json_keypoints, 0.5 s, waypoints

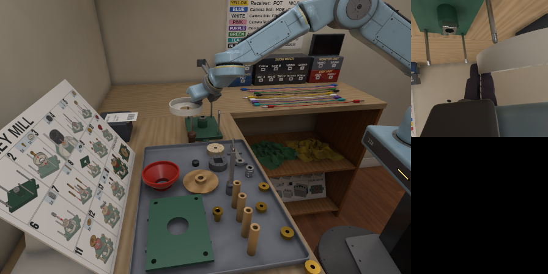R 803 -51 152, 52 -45 -73, 66 76 0, 3. Camera 710 713 451, 8 -86 -50, -100 -9 0
{"arm": {"points": [740.5, 2.9, 239.6, 795.1, -59.4, 152.0, 810.0, -42.3, 152.1]}}

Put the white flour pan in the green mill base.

{"arm": {"points": [700.2, -100.9, 239.7, 755.3, -162.4, 152.0, 768.4, -147.4, 152.1]}}
